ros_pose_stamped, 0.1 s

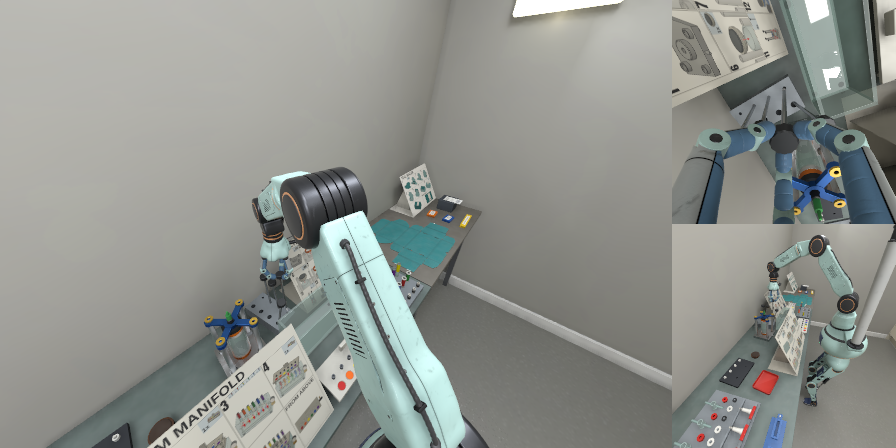R 544 -144 256, 0 0 -100, -63 78 0, 23, tips 0 -18 146, 16 10 146, -18 10 146. Base. Camera 30 143 804, 57 -63 -53, -74 -67 0
pose: {position: {x: 0.5438, y: -0.1442, z: 0.2557}, orientation: {x: -0.335, y: 0.942, z: 0.001, w: 0.001}}
gripper: {position: 0.0230}
thumb: {thumb_x: 0.0000, thumb_y: -0.0185, thumb_z: 0.1458}
index: {index_x: 0.0161, index_y: 0.0099, index_z: 0.1460}
middle: {middle_x: -0.0185, middle_y: 0.0103, middle_z: 0.1460}
base: {forward: 0.0000, left: 0.0000, turn_left: 0.000}

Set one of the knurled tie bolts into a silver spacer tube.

pose: {position: {x: 0.5464, y: -0.1351, z: 0.2957}, orientation: {x: -0.343, y: 0.939, z: 0.001, w: 0.001}}
gripper: {position: 0.0084}
thumb: {thumb_x: 0.0000, thumb_y: -0.0029, thumb_z: 0.1378}
index: {index_x: -0.0043, index_y: -0.0024, index_z: 0.1331}
middle: {middle_x: 0.0024, middle_y: -0.0017, middle_z: 0.1339}
base: {forward: 0.0000, left: 0.0001, turn_left: 0.000}
